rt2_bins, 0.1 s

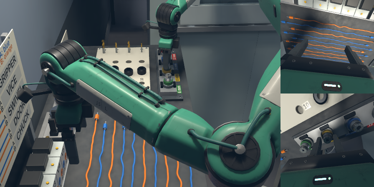R 379 -331 944, 0 0 -100, -25 -97 0, 34. L 619 296 1118, 0 0 -100, 0 -100 0, 110. Base. Camera 456 890 1676, 2 -81 -59, -100 -1 -2

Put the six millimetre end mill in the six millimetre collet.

0 128 127 131 128 128 128 176 128 128 128 128 128 128 0 128 128 128
